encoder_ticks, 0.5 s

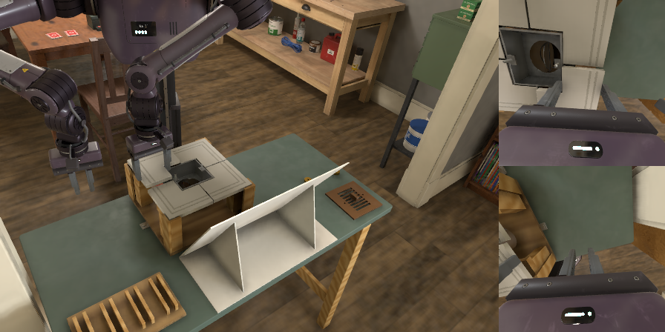R joints 80 57 -99 115 -76 -12 137, 394 -231 162, 0 1 -100, 15 -99 -1, 23. L joints 104 -6 -124 102 -54 7 36, 353 -55 159, 0 1 -100, 35 -94 -1, 76. Torso joints 850. Base. Camera 1190 -80 846, -73 27 -62, 28 96 8
2954,2700,927,3354,1180,1910,3612,23,3229,1982,641,3204,1437,2125,2457,76,850,0,0,2048

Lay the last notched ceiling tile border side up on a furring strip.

2954,2700,927,3353,1180,1910,3612,23,3221,1978,636,3197,1441,2120,2455,65,850,0,0,2048
